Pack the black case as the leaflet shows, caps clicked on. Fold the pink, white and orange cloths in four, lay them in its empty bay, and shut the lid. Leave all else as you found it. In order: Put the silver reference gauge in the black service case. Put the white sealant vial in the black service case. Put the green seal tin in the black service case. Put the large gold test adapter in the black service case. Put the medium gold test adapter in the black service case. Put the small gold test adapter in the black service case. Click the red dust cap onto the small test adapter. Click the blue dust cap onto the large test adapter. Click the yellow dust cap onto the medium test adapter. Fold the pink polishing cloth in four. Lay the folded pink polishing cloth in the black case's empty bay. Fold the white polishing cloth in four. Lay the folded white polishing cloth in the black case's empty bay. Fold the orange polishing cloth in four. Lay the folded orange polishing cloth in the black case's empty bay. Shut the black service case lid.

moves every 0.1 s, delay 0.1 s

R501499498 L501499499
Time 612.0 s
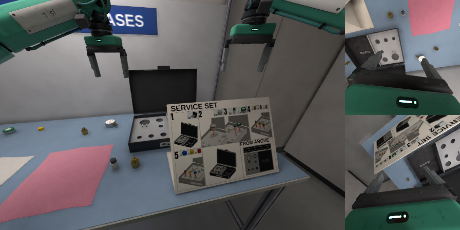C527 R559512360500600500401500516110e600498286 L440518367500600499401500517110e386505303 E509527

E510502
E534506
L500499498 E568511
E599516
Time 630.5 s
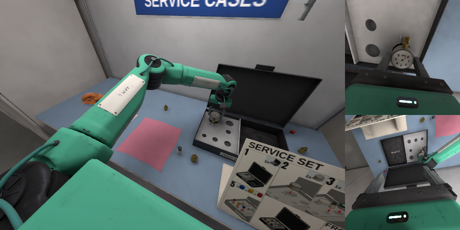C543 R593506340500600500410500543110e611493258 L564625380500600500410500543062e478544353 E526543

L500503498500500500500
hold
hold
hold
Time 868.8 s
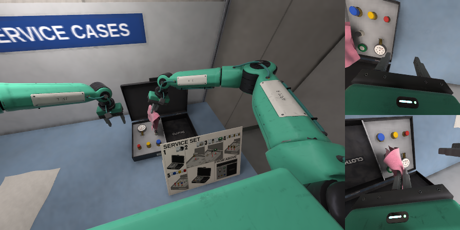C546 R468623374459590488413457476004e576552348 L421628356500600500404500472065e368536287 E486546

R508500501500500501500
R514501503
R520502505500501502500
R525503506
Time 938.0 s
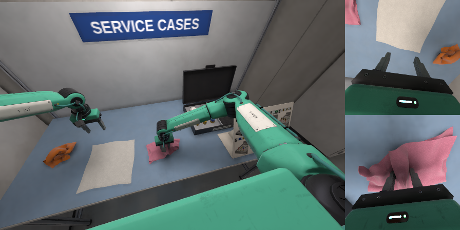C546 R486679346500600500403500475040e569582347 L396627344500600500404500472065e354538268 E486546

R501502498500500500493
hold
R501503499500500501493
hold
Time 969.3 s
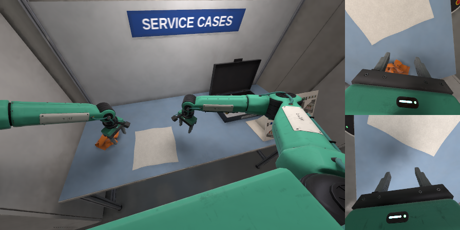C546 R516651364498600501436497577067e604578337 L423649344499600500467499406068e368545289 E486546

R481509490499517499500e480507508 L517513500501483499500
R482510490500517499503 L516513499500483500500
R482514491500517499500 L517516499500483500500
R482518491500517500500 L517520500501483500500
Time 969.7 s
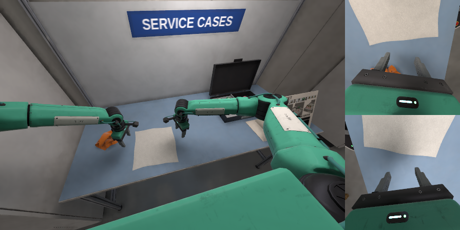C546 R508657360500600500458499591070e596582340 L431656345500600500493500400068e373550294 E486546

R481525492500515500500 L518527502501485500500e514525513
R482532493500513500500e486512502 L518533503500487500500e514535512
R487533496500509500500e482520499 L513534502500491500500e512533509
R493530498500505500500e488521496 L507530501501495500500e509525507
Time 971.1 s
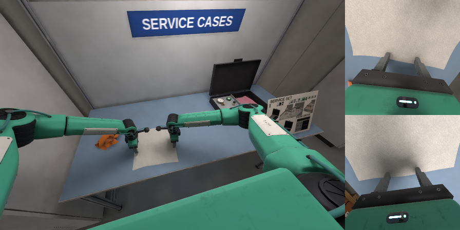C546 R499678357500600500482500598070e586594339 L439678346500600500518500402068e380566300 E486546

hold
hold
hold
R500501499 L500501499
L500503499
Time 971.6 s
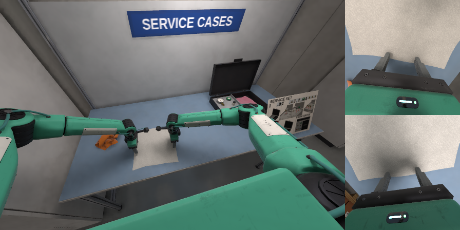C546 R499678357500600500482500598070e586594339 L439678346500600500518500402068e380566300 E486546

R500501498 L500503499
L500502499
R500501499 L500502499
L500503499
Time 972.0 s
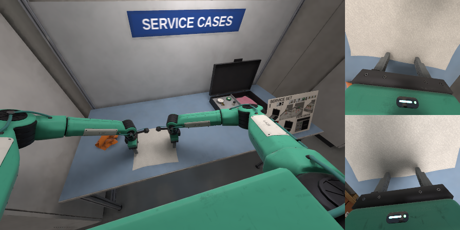C546 R499679357500600500482500598070e586594339 L439679346500600500518500402068e380568300 E486546

R500501499 L500503499
R500500499500500500493 L500503499500500500494
hold
hold
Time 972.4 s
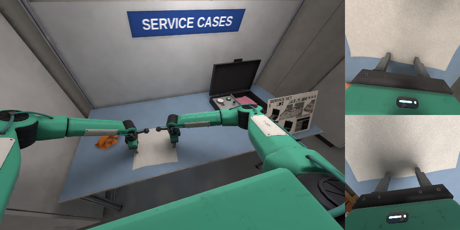C546 R499679357500600500482500598063e586594339 L439680346500600500518500402063e381568300 E486546

R500500499
R500501499500500500494 L500503499501500500493
R500501499
R500501500
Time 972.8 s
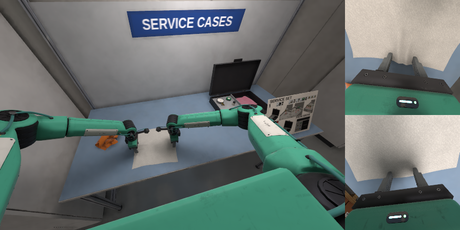C546 R499680357500600500482500598057e586595339 L439680346500600500518500402056e381568300 E486546

L500502499
R500502499500500500492 L500502499500500500494
L500503499
hold
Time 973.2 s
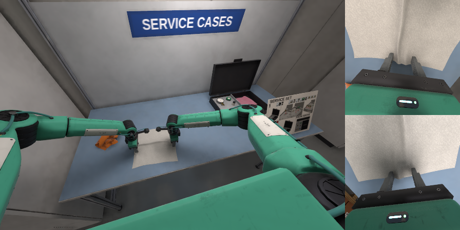C546 R499680357500600500482500598049e585595339 L439680346500600500518500402050e381568300 E486546

hold
R501502499500500500494 L500502499501500500493
hold
L500503499
hold
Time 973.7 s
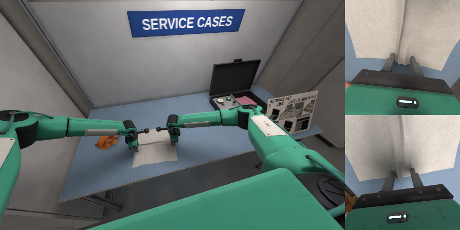C546 R499680357500600500482500598043e586595339 L439680346500600500518500402043e381568300 E486546

R500502499500500500494 L500503499500500500494
hold
hold
hold
R501502499500500500493 L499502499500500500493
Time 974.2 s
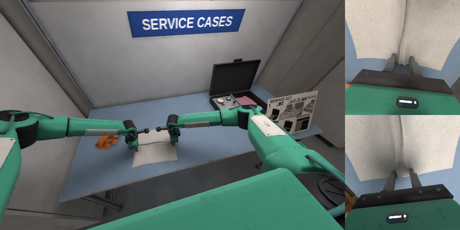C546 R499680357500600500482500598038e585595340 L439680346500600500518500402037e381568301 E486546

hold
L500503499
hold
R501502499500500500494 L499503499501500500494
hold
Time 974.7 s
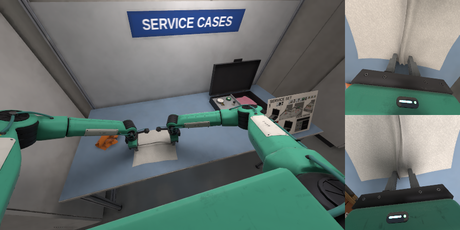C546 R499680357499600500482500598025e586595339 L439680347500600500517500402024e381568300 E486546

R500503498
hold
R501502499500500499493 L500503499500499500494
hold
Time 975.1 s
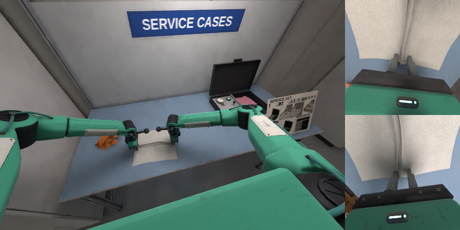C546 R499680357500600500482500598018e585595340 L439680347500600500518500402019e381568300 E486546

L500503499500500500500
hold
R500503499500500500494 L499503499500500500493
hold
R501502499
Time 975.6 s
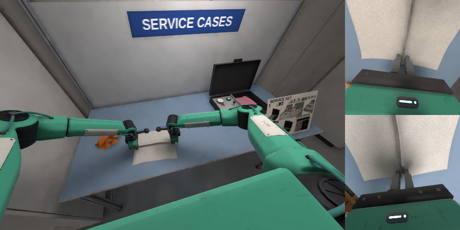C546 R499680357500600500482500598012e585595340 L439680347500600500518500402012e381568300 E486546

hold
R500502499500500500496 L500503498500500500496
hold
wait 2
R501503498500500500495 L499503499500500500495
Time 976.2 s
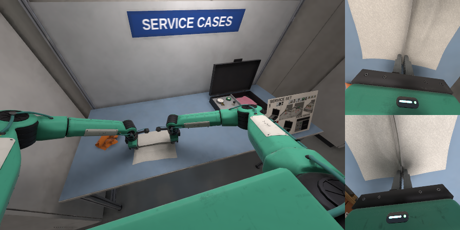C546 R499680357500600500482500598007e585595339 L439680346500600500518500402006e381568300 E486546

hold
R501502499
hold
hold
hold
R501503499
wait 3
R501500498 L500500498
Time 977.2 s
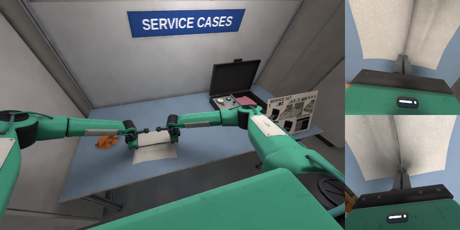C546 R499680357500600500482500598003e585595340 L439680347500600500518500402003e381568300 E486546

R501496498 L500495498
R501488498500501500500 L500487498
R501480498 L500479497
R501475496 L500474496
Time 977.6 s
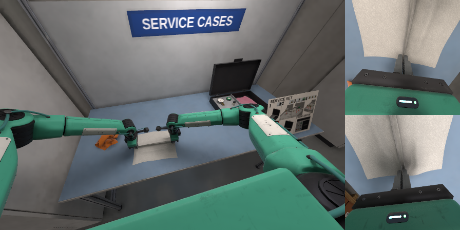C546 R499675356499600500482500598003e587592339 L439675345500600500518500402003e379565299 E486546

R501474496499500499500 L501472494
R502474495 L503471492499499500500
R503473493498500499500 L504472490497498499500
R504474490497499499500 L505473487496499499500
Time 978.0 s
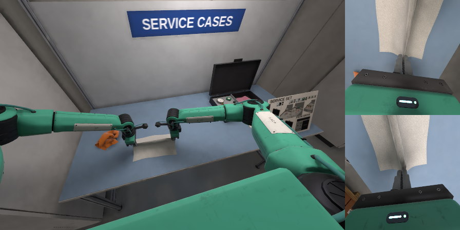C546 R500663354500600499482501598003e589587340 L440663343501600498519498402003e376558297 E486546

R505474489496498499500 L505474485496499499500e497484497
R506475488495498499500 L506475483496498499500
R506475487495498499500 L507476483495498499500
R507477484494498499500 L509479480493498499500
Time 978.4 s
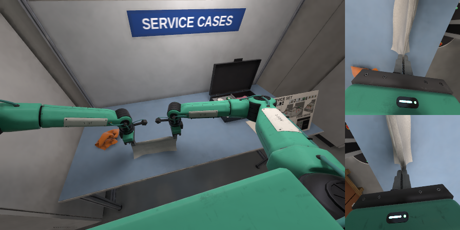C546 R502652350502600492479508597003e592582341 L443651336502600492521492403003e374550295 E486546

R509480482492498498500 L510482477491497499500
R510485482491498498500 L511486477491497498500
R510489482490498498500 L510491479492498498500
R507493486492498498500 L507495484493498498500
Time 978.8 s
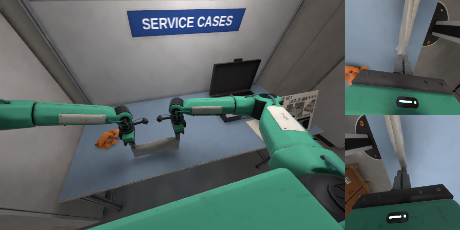C546 R506645342505598480477521595003e595580340 L447645327505598480524479405003e373549294 E486546

R505496491496498498500 L505496490
R502498495498499499500e499496501 L502498495498500500500
L500499497499500500500
L500500499
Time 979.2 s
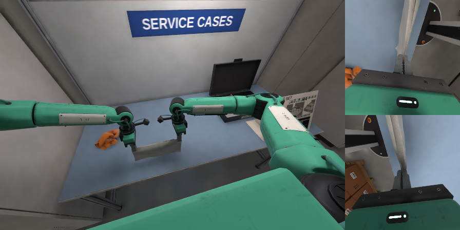C546 R508645340506597476475525594003e596580340 L448645324506597476525475406003e373550294 E486546

hold
L500499499
hold
hold
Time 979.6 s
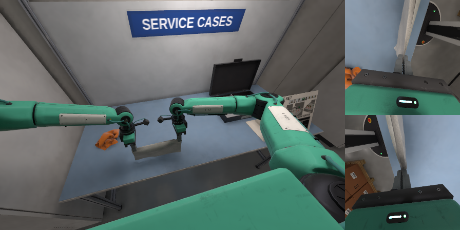C546 R508645340506597476475525594003e596580340 L448645324506597476525475406003e373550294 E486546

hold
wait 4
R500501501 L500501500499500500500
R499503503499500500500 L499503502
R498505505497500499500 L498506506498500499500
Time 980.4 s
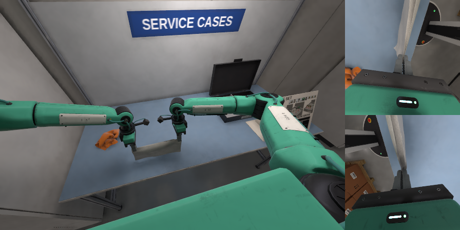C546 R508645341506597476475525594003e595580341 L448645325506597475525475407003e374550295 E486546

R498508508496500499500 L497508509496500499500
R497510511496500499500 L497510511495500499500
R496511513496500499500 L497510513495500499500
R496509515496500499500 L496509514496500499500
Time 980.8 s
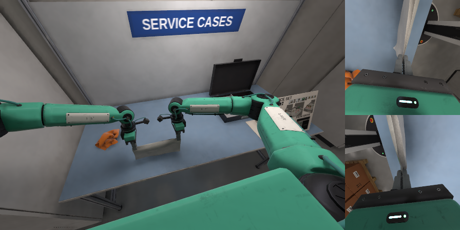C546 R506649345508595470476531592003e591582341 L447649330508595470525469408003e376555297 E486546

R496507516496500499500 L495508516496500499500
R496505516496500499500 L495506516496500499500
R496504517496500499500 L495504517496500499500
R496504518497500499500 L495504517497500499500
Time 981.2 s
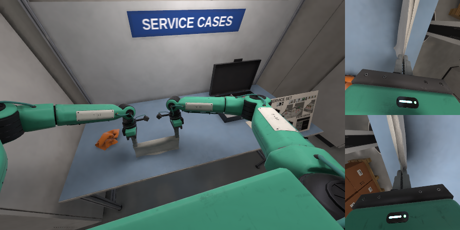C546 R505652352509593464476537590003e587584342 L446653336509593464524463410003e379559299 E486546

R495504518497500499500 L495504517497500499500
R495505517497500499500 L495504517497500499500
R495505517497500499500 L495505517497500500500
R496506517 L495507517
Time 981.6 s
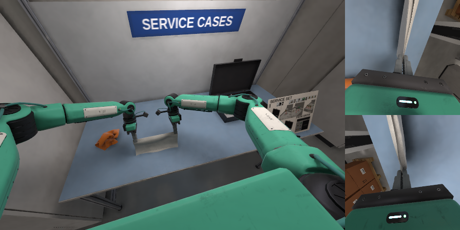C546 R502655360510591459477542588003e580585344 L443655344511591459523458412003e383563302 E486546

R496508517 L495508517e516509509
R496509516 L495509516e516508508
R496509516 L496509516
R496510516 L495510516
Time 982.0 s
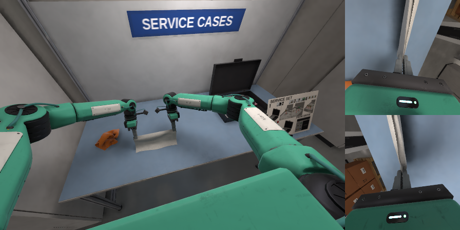C546 R500659369511590458477544587003e571587345 L441659353511590458523456413003e390568306 E486546

R496511515 L495511515
R496511514 L495512514
R497512514 L496513513
R497514513 L496514512
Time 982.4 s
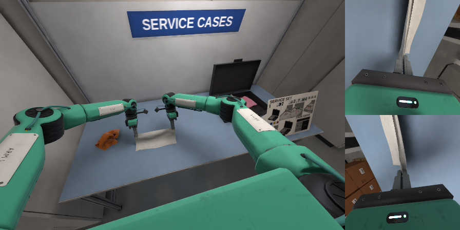C546 R498664375511590458477544587003e565589345 L439664359511590458523456413003e395572307 E486546

R497515512 L497514512
R497515511 L497515511
R498515510 L497515510
R498514508 L497515508
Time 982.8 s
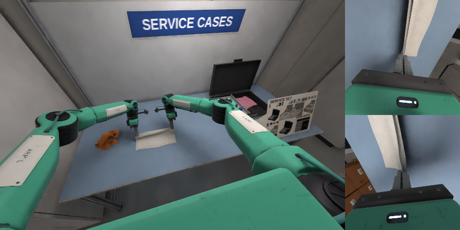C546 R497672382510590458477544587003e554592343 L438672366511590458523456413003e405581310 E486546

R498512506 L498513505
R499509503 L499508502
R500505500 L499504501
R501501499 L499501500
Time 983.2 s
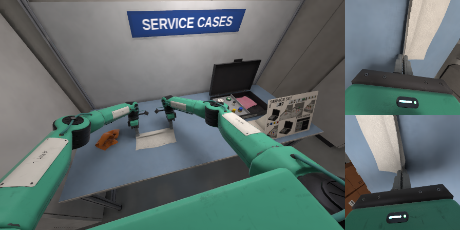C546 R496677385511590458477543587003e549594342 L437677369511590458523457413003e411585310 E486546

hold
L500499498
hold
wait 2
R501499497500500500514 L500498497500500500515
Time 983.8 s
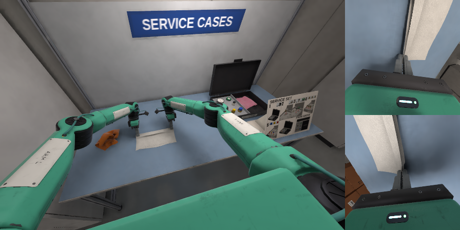C546 R496678385511590458477543587003e549594342 L437678369511590458523457413003e411586310 E486546

R501498496500500500517 L500497496500500500517
R501497496 L501497495
R500497496 L501497495
R501497498 L500497497
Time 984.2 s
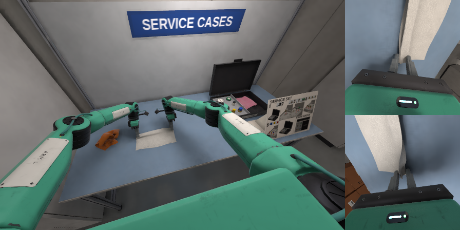C546 R496677384511590458477543587020e550594342 L437677368511590458523457413020e409585310 E486546

R500496499 L500496499
R500492501 L500492501
R499487503 L499487503
R499482505 L499482504
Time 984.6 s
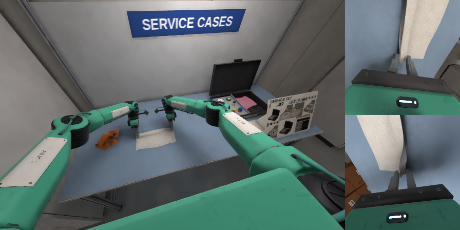C546 R496674385511590458477543587020e550593343 L437674369511590458523457413020e409583310 E486546

R498479505 L499480504
R499485502501499501500 L498485502501501499500
R499492498502497503504 L498492499503502498504
R499493497504495505500 L497493497506504497500
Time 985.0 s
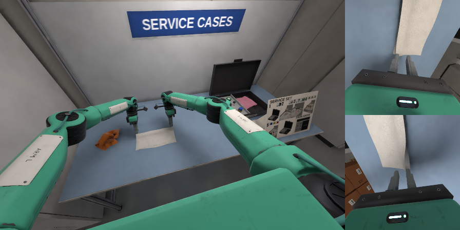C546 R495669387510591459476542587021e551590344 L436669371512591459522458412020e408580311 E486546

R498490497506494508505 L495490496508506496505
R497488497507493510500 L494488495510508495500
R496487496507491511504 L493487495512508495504
R496487496508491511500 L493487495512508494500
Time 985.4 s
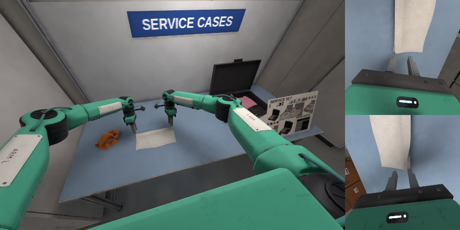C546 R494664386502595468462530587033e561588345 L434665370514595470511469406032e396574307 E486546

R496487496508491511504 L493487496512509494504
R495487495508491512500 L494487496512509494500
R494487495508491512505 L493487496511508494504
R494488495507490510500 L492487496511509494500e478491485
